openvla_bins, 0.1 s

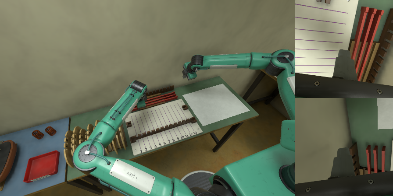R 272 -157 1006, -9 24 97, 30 93 -20, 0. L -51 50 888, -3 47 88, -30 -84 44, 0. Base. Camera 1646, -5 -65 -76

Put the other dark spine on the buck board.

128 128 128 128 128 128 1 113 122 139 133 127 129 0 128 128 128
